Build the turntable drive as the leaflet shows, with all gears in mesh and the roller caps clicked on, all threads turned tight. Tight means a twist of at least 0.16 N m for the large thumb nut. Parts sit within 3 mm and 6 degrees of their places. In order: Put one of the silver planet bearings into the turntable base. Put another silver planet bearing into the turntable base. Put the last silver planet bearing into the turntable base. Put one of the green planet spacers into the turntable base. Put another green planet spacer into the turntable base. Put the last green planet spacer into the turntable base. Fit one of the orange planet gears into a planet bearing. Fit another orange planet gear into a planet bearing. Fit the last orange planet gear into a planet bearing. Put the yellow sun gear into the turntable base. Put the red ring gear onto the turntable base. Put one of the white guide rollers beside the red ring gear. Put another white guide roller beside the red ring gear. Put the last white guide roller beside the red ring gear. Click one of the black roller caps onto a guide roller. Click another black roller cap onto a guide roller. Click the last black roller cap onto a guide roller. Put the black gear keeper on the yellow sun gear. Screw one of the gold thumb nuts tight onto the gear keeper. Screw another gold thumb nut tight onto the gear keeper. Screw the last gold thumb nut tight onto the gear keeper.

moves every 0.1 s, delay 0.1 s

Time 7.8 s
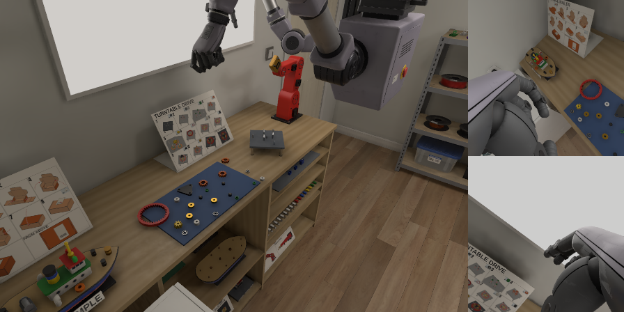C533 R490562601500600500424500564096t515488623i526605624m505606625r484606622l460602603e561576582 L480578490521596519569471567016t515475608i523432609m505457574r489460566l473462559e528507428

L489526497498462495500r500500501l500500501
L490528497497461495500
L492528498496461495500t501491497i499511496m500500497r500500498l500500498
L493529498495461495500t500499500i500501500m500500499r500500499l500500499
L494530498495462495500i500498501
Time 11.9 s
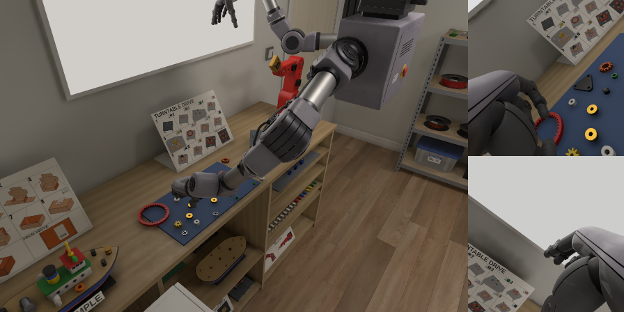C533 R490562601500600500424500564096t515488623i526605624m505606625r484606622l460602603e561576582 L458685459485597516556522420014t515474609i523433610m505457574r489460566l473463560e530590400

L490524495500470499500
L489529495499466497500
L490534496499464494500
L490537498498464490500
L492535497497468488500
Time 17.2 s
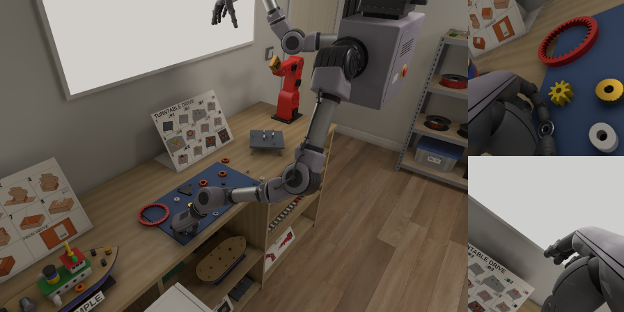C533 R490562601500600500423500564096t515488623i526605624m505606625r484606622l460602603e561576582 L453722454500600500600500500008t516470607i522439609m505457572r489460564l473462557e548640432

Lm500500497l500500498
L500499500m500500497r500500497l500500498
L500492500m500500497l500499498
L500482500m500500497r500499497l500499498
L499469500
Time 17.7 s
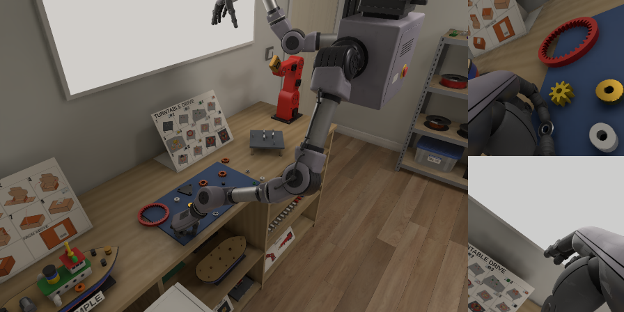C533 R490562601500600500424500564096t515488623i526605624m505606625r484606622l460602603e561576582 L453721454500600500600500500007t515470607i522439609m505457567r489460559l473462554e548639431

L499459500m500500497r500499498l500499498
L499455500
L500456500m500499498r500499499
L500465501
L500477501
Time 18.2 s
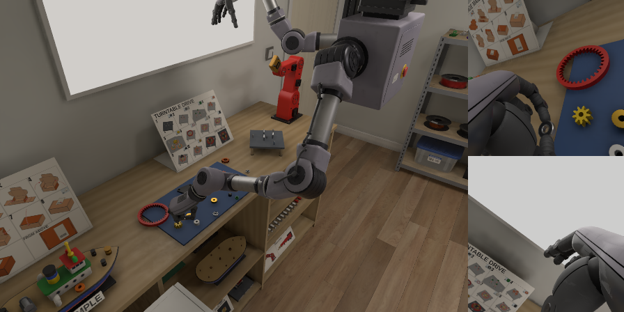C533 R490562601500600500423500564096t515488623i526605624m505606625r484606622l460602603e561576582 L452700454500600500600500500007t515469607i522439609m505456563r488458557l472461551e545627415

L501488501
hold
hold
hold
L499500500
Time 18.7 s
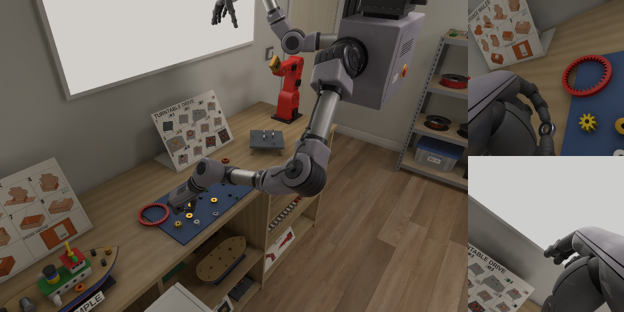C533 R490562601500600500424500564096t515488623i526605624m505606625r484606622l460602603e561576582 L453694454500600500600500500007t515470607i522439609m505456563r488458556l472461551e543621410

hold
B499498498
B497492491
B494482482
B491472472
B488464463
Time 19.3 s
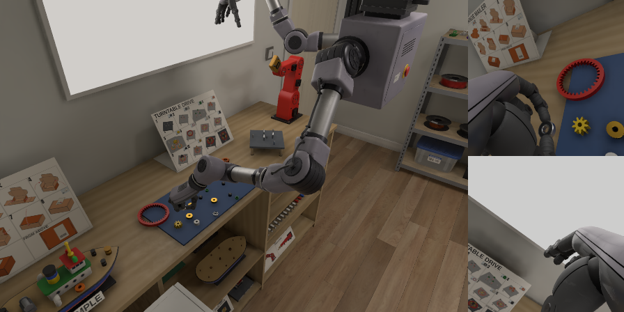C533 R495562606500600500425500566096t515488623i526605624m505606625r484606622l460602603e566576585 L454694460500600500600500497007t515469607i522439609m505456563r488458556l472461551e544621414

B485456454
B482450447
B480445442
B478441438
B477437434
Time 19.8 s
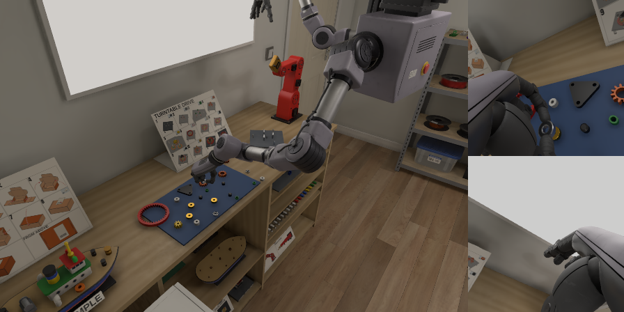C533 R537562638500600500438500579096t515488623i526605624m505606625r484606622l460602603e603576605 L471694501500600500598500480007t515469607i522439609m505456563r488458556l472461551e551621441

B477437433
B476436432
B476437434
B477439436
B479443440
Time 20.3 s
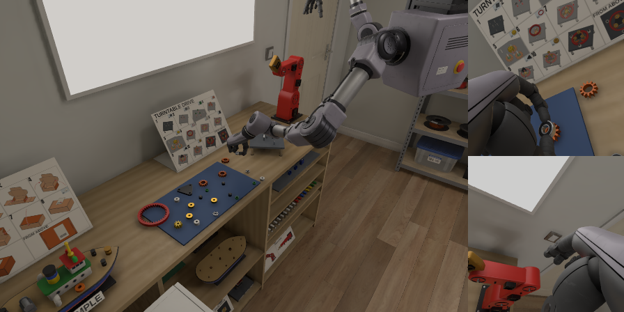C533 R605562669500600500460500591096t515488623i526605624m505606625r484606622l460602603e661576621 L507694554500600500590500456007t515469607i522439609m505456563r488458556l472461551e569621475

B481448444
B484455452
Lt502495499i499507497m500499500r500499499l500499499 B486461459
B489469468
B493478477
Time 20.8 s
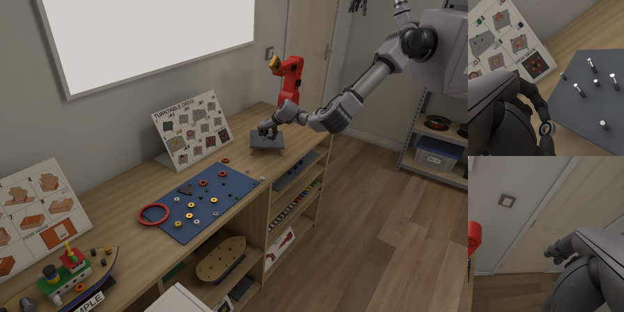C533 R662562681500600500478500598096t515488623i526605624m505606625r484606622l460602603e707576623 L544694587500600500580500439007t515470608i522439609m505455563r488457556l472461551e589621497

B496488487
hold
hold
hold
hold
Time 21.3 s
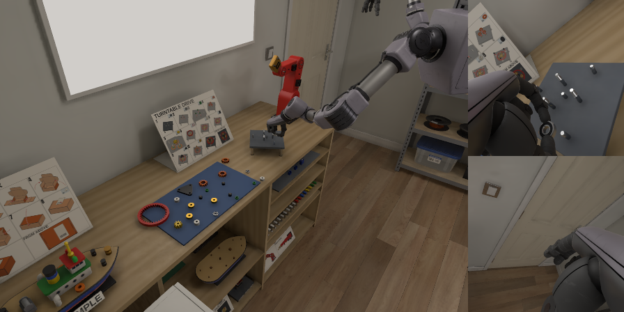C533 R675562682500600500483500599096t515488623i526605624m505606625r484606622l460602603e718576621 L552694593500600500577500436008t516470608i522440610m505455563r488457555l472460551e594621502

hold
L500500502500495500500
L500500504500488500500
L501500507500480500500
L501500509500474500500
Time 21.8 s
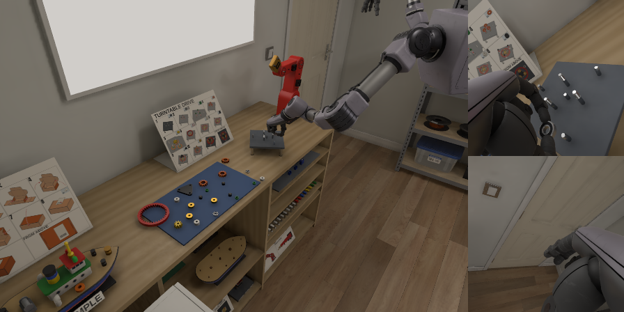C533 R675562682500600500483500598096t515488623i526605624m505606625r484606622l460602603e718576621 L552694594500600500582500442008t516470608i522440610m505455563r488457555l472460551e596624504

L501500512500470500500
L501500513500468500500
L500500512500468501500
L501500512499468501500
L501500512499467500500
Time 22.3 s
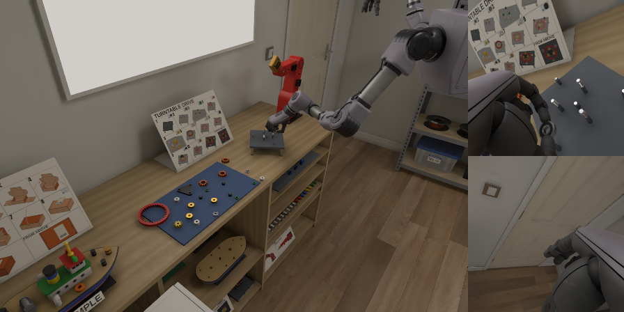C533 R675562682500600500483500599096t515488623i526605624m505606625r484606622l460602603e718576621 L553694600500600501600500492008t516470608i522440609m505455563r488457555l472460551e608639520

L501499513500467500500
L500500511499467500500
L501500512499468500500
L501499512499469500500
L500500511499469500500
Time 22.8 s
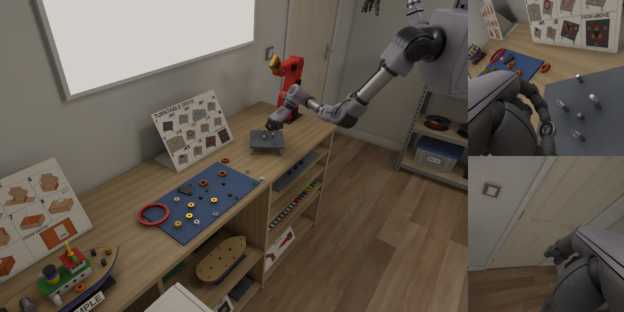C533 R675562682500600500483500599096t515488623i526605624m505606625r484606622l460602603e718576621 L553694606501600501586499550008t516470608i522440609m505455563r488457555l472460551e615642546

L500501509499473501500
L500503508500479501500
L500509505500487500500
L500514502500493500500
L501510501
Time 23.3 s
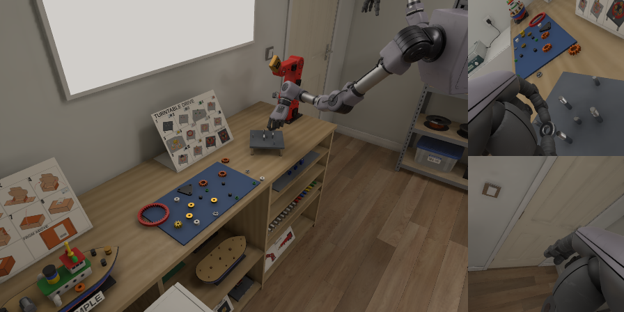C533 R675562682500600500483500599096t515488623i526605624m505606625r484606622l460602603e718576621 L553696610500600500557500582008t516470608i522440609m505455563r488457555l472460550e616636566

hold
L499500500500500500500
hold
L500500500
hold
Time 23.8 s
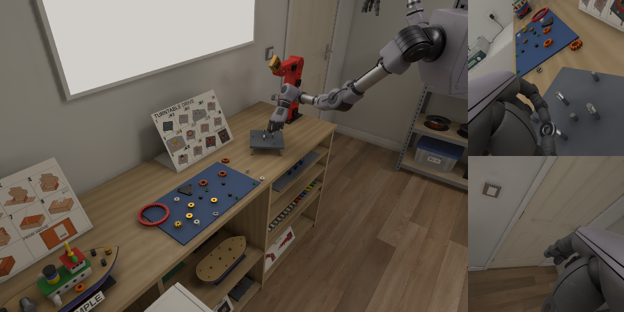C533 R675562682500600500483500599096t515488623i526605624m505606625r484606622l460602603e718576621 L553698611500600500555500583008t516470608i522440610m505455563r488457555l472460551e616635568

L498500500
L497501500
L497502500
L499503500
L500503500
L500503500
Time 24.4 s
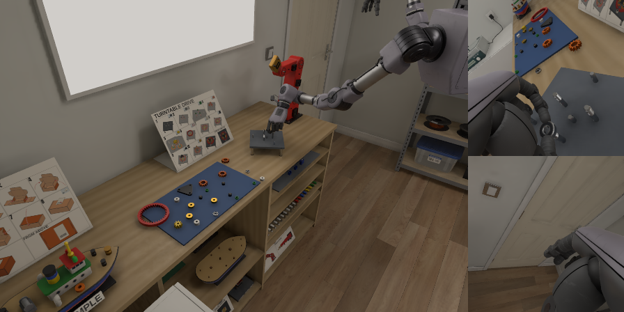C533 R675562682500600500483500599096t515488623i526605624m505606625r484606622l460602603e718576621 L552699611500600500555500583008t516470608i522440610m505455563r488457555l472460551e616634569

L500504500
L500505500
L500506500
L500506500
L500506500
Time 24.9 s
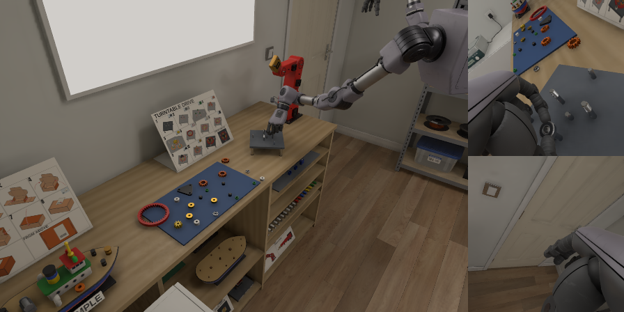C533 R675562682500600500483500599096t515488623i526605624m505606625r484606622l460602603e718576621 L552702611500600500555500583008t516470608i522440610m505455563r488457555l472460551e616634570

L500506500
L500505500
L500505500
L500506500t500494498
L500506500
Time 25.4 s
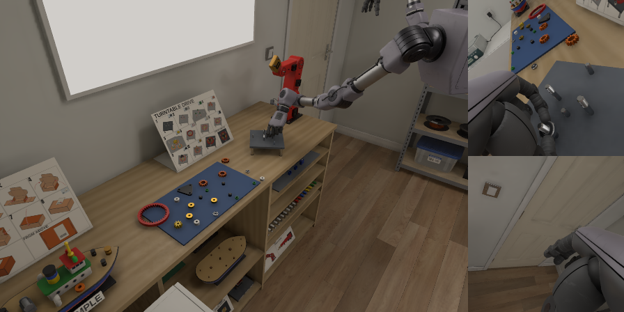C533 R675562682500600500483500599096t515488623i526605624m505606625r484606622l460602603e718576621 L552705611500600500555500583008t516470608i522440609m505455563r488457555l472460550e617633572

L500505500
L500506500
L500506500
L500505500
hold
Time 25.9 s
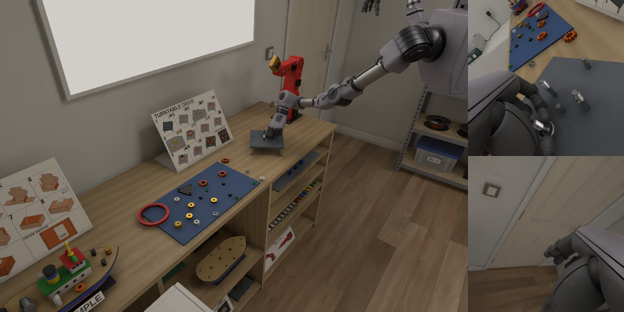C533 R675562682500600500483500599096t515488623i526605624m505606625r484606622l460602603e718576621 L552708611500600500555500583008t515470608i522440610m505455563r488457555l472460551e617632574

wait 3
Lt501496498i500504497
Lt500498499i500502499
Lt500501500i500499500
hold
Lt500501500i500499500
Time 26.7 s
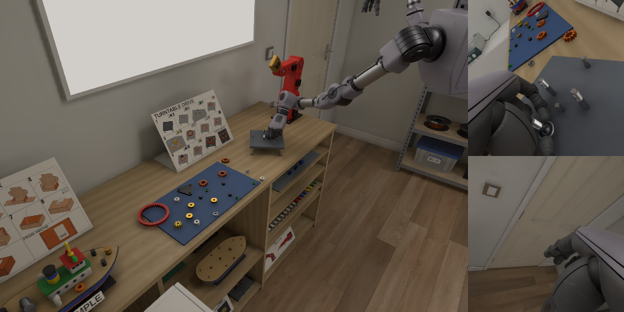C533 R675562682500600500483500599096t515488623i526605624m505606625r484606622l460602603e718576621 L552709611500600500555500583009t514471608i522440609m505455563r488457555l472460551e617631575

Lt500501500i500499500
Lt500503500i500497500
Lt501505500i501494500m500501503r500501503l500501502
Lt501502500m500502507r500503506l500501504
Li500497500m500502507r500503506l500501505
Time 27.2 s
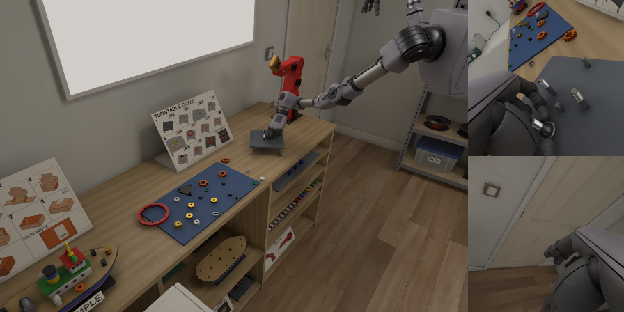C533 R675562682500600500483500599096t515488623i526605624m505606625r484606622l460602603e718576621 L552709611500600500555500583014t515474608i522436610m505455563r488457556l472460551e617631574

L500499500m500501507r500502506l500501505
L500492500m500500505r500500505l500501504
L500484500l500501504
L500477500r500500502
L499474499
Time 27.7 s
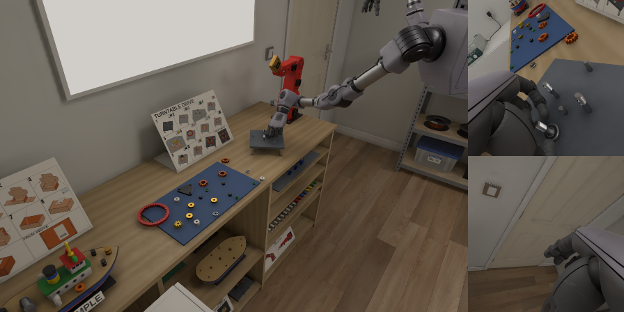C533 R675562682500600500483500598096t515488623i526605624m505606625r484606622l460602603e718576621 L552705611500600500555500583015t515475608i523433610m505457573r489460565l473462558e617633572

L495475493499503500500
L490479485499506500500
L482488471500511499500
L475496459500517499500
L470500449500520500500
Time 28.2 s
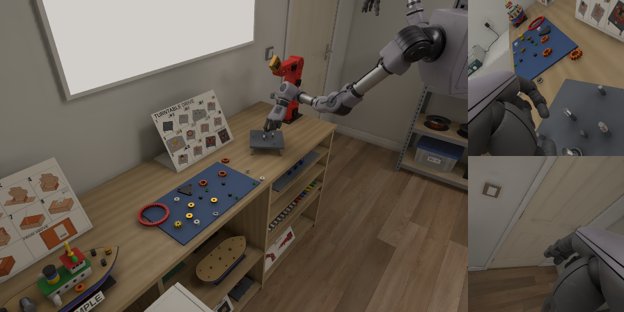C533 R675562682500600500483500599096t515488623i526605624m505606625r484606622l460602603e718576622 L548694605500600500562500578015t515475608i523433610m505457574r489460566l473462560e612637558

L468502447500521500500
L467506447500522500500
L469512450501521500500
L471520451501520500500
L470527452500520500500
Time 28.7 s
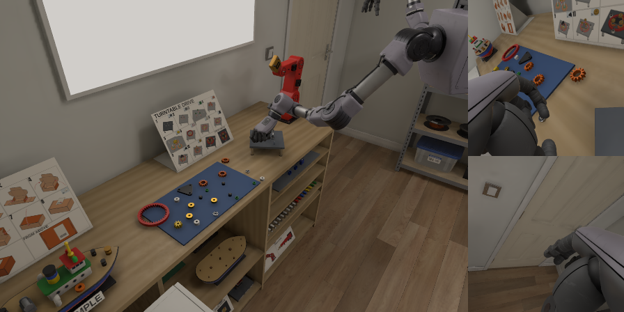C533 R675562682500600500483500598096t515488623i526605624m505606625r484606622l460602603e718576622 L531697577500600500587500549015t515475608i523433610m505457574r489460566l473462560e598631521

L474532457500517500500
L477534463501515500500
L484530472501511500500
L490522482501507500500
L495512492
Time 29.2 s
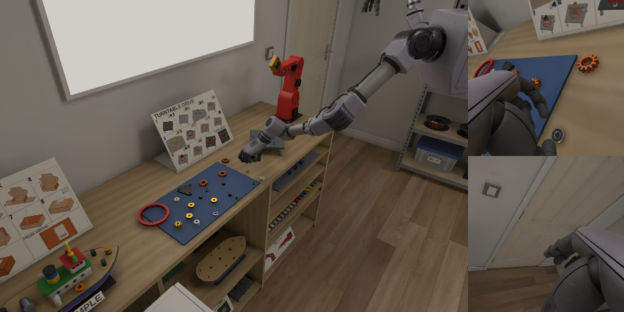C533 R675562682500600500483500599096t515488623i526605624m505606625r484606622l460602603e718576622 L518712556501600499598499520015t515475608i523433610m505457574r489460566l473462560e596627510

L498504497500501501500
hold
hold
L498508501
L497515502
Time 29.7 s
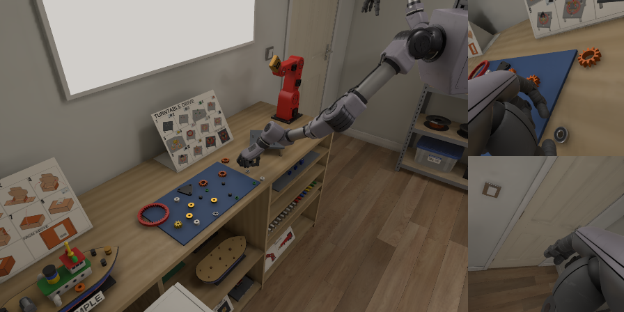C533 R675562682500600500483500599096t515488623i526605624m505606625r484606622l460602603e718576621 L517715554500600500599500517015t515475608i523433610m505457574r489460566l473462560e597628511

L499517502
L499515500t500498500i500502500
L500511500i500502499
L500508501t501496499i500504498m500500498r500500498l500500498
L500505500t500498500i500502500m500500501r500500501l500501500
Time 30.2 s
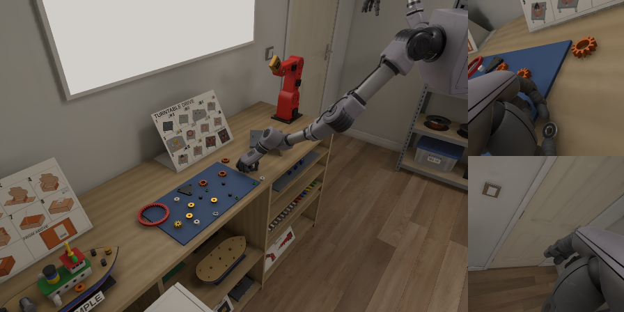C533 R675562682500600500483500599096t515488623i526605624m505606625r484606622l460602603e718576621 L516723554500600500599500517013t515473608i523434609m505457574r489460566l473462560e600633519

Lt500497500i500504501m500500501r500500501
L500501500r500500501l500500501
Lt500497500i500504500
Lt500500499i500501499
L501502499t501498499i500503498m500500498r500500498l500500498
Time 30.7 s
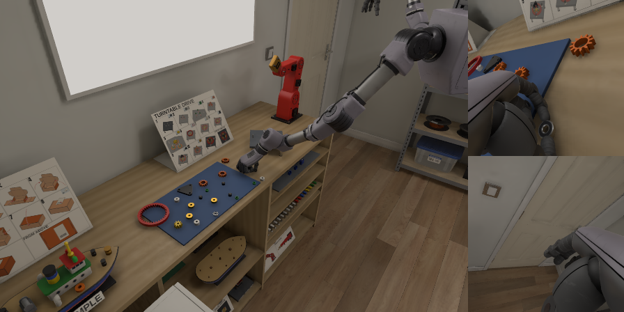C533 R675562682500600500483500599096t515488623i526605624m505606625r484606622l460602603e718576621 L516724555500600500599500517008t515471608i522438610m505457574r489460566l473463560e600634521

Lt501495498i500505497m500500497r500500497
Lm500500497r500500497l500500497
Lt501494498i500506498m500500497r500500497
Lm500500497r500500497l500500498
Lm500500497r500500497l500500498
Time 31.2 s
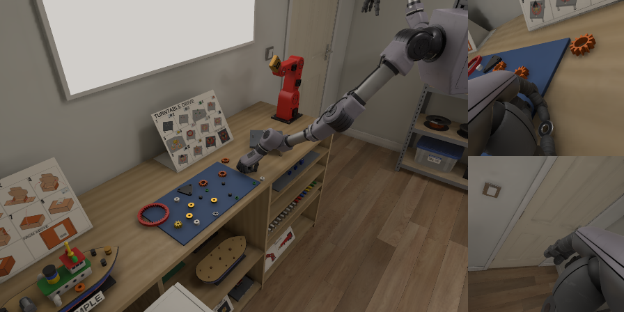C533 R675562682500600500483500599096t515488623i526605624m505606625r484606622l460602603e718576621 L516724554500600500599500517008t516470607i522439609m505457570r489460562l473462556e600634521

Lt500494499m500500497r500500497l500500498
L501499500
L500489500m500500497r500499497l500499498
L500477502
L503462510500503500500m500500497l500499498
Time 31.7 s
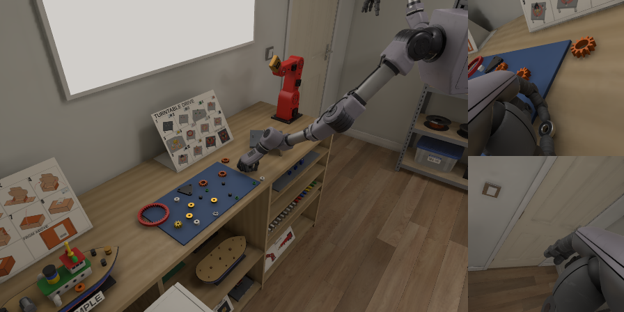C533 R676562682500600500483500599096t515488623i526605624m505606625r484606622l460602603e718576622 L516721554500600500599500517007t515470608i522438609m505457566r488459558l473462553e600633519

L509454521500507500500m500499498r500499499l500499498
L515453533500511500500
L519457543500514499500
L522467550500516499500t502495498m500499499r500499499l500499499
L524477554500518499500
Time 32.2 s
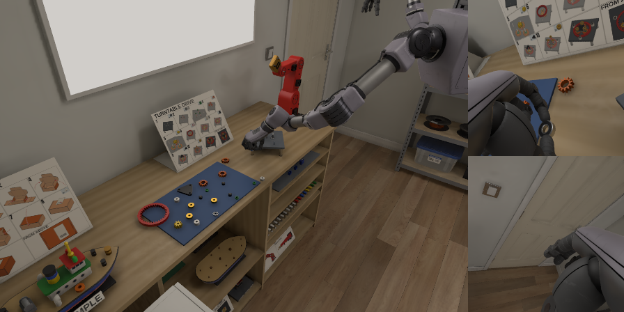C533 R675562682500600500483500599096t515488623i526605624m505606625r484606622l460602603e718576621 L523699570499600500600501500008t515470608i522438609m505456563r488458556l472461551e591619506

L526487557500519499500
L525495557500519499500
L523500553501518500500
L521502546501515500500
L514509530500510500500
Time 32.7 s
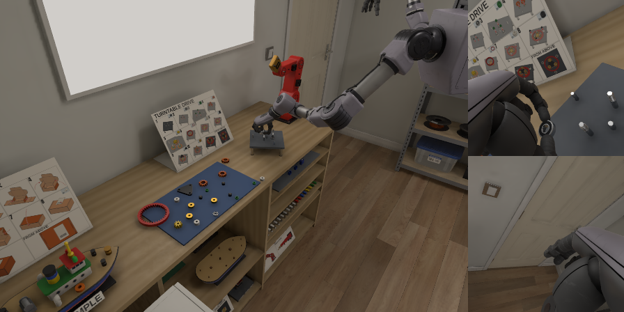C533 R675562682500600500483500599096t515488623i526605624m505606625r484606622l460602603e718576621 L536694599500600500594500466008t516470608i522438609m505455563r488457556l472460550e596629517

L507515516500505500500
L502512505
L500504501
hold
hold
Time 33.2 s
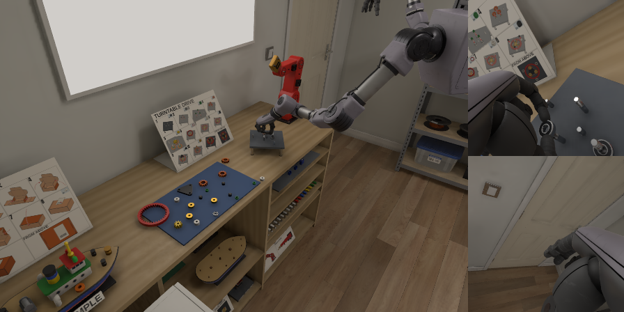C533 R675562682500600500483500598096t515488623i526605624m505606625r484606622l460602603e718576621 L539698605500600500592500460008t516470608i522438609m505455563r488457556l472460550e602635525

hold
hold
hold
L499500499
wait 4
L501500500
L502501500
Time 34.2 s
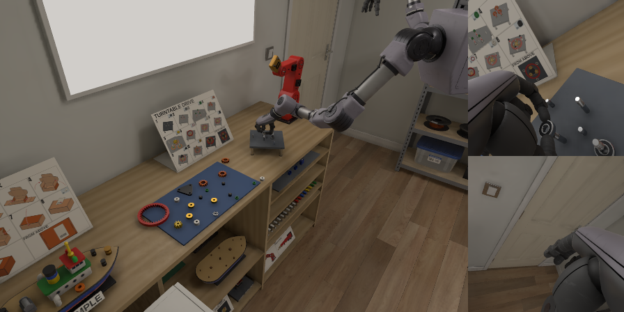C533 R675562682500600500483500599096t515488623i526605624m505606625r484606622l460602603e718576621 L539698605500600500592500460008t516470608i522438609m505455563r488457556l472460550e602635525

L501502500
L500503500
L500503500
L501504500
L500505500
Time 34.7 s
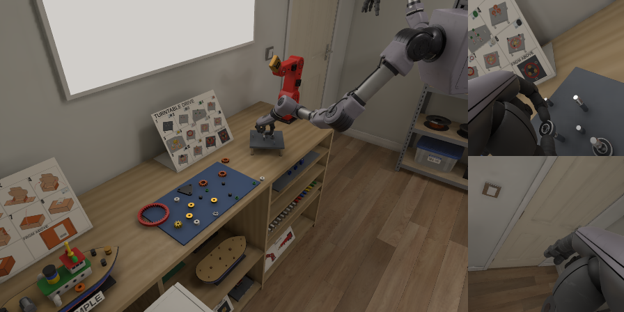C533 R675562682500600500483500599096t515488623i526605624m505606625r484606622l460602603e718576621 L539700605500600500592500460008t516470608i522438609m505455563r488457556l472460550e602635525

L500505500
L500505500
L500505500
L500506500
L500506500
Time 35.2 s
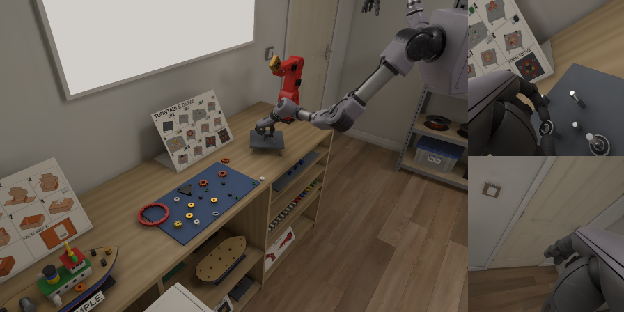C533 R675562682500600500483500599096t515488623i526605624m505606625r484606622l460602603e718576621 L539702605500600500592500460008t516470608i522438609m505455563r488457556l472460550e603636526

L500506500
L500506500
L500506500
L500505500
L500505500
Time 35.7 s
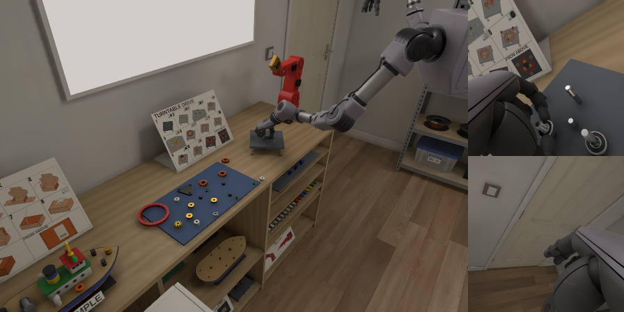C533 R675562682500600500483500599096t515488623i526605624m505606625r484606622l460602603e718576621 L539706605500600500592500460008t516470608i522438609m505455563r488457556l472460550e605638528

L500506500t500495499i500507497
L500506500
L500505500
hold
hold
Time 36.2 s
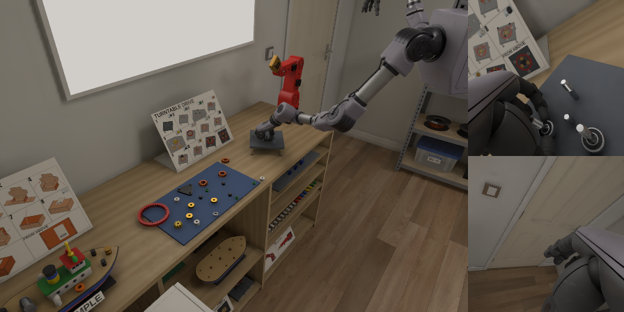C533 R675562682500600500483500599096t515488623i526605624m505606625r484606622l460602603e718576621 L539708605500600500592500460008t515470608i522439609m505455563r488457556l472460550e606638529

hold
Lt501497499i500503498
Lt500500499i500501500
Lt500501500i500499500
Lt500501500
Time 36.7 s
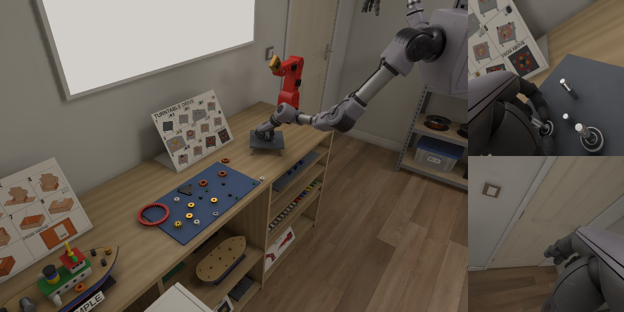C533 R675562682500600500483500599096t515488623i526605624m505606625r484606622l460602603e718576621 L539709605500600500592500460009t515470608i522438610m505455563r488457556l472460550e606639529

Lt500501500i500499500
Lt500501500i500499500
Lt500504500i500496500
Lt500503500
Lm500501505r500502504l500502504
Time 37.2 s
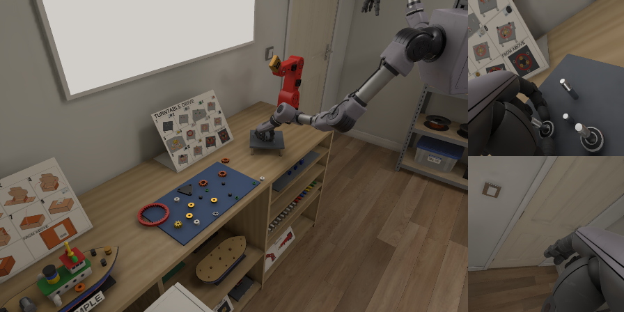C533 R675562682500600500483500599096t515488623i526605624m505606625r484606622l460602603e718576621 L539709605500600500592500460013t515473608i522436610m505455563r488457556l472460550e606639529

Lm500502507r500501505l500501504
L500496500m500502507r500500506l500501504
L500488500m500500506r500501506l500501505
L500480500500501500500m500500505r500501505
L500475500l500501504
